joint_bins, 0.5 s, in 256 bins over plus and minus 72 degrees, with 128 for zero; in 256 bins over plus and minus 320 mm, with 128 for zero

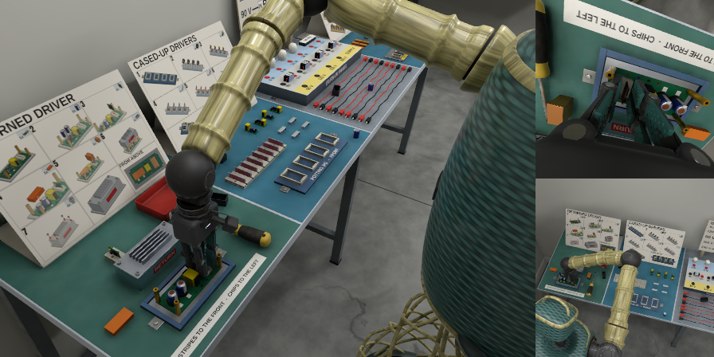R joints 104 4 63 103 -81 -62 95, 588 203 39, -1 0 -100, 3 100 0, 19. Torso joints 635. Base. Camera 197 647 726, 37 -69 -62, -87 -49 3

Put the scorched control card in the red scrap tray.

128 128 128 128 128 128 128 0 128 128 128 128
